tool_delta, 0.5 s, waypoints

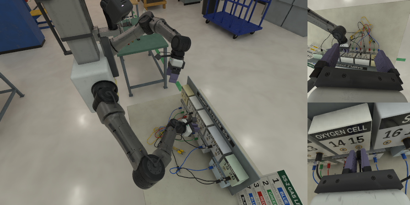R 212 807 493, 85 47 22, 25 0 -97, 15. L 63 509 641, -27 92 -29, -8 28 96, 94. Base. Camera 1033, -5 74 67, 100 6 0

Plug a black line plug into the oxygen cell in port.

R512500519500500500485 L499499499 B500500500
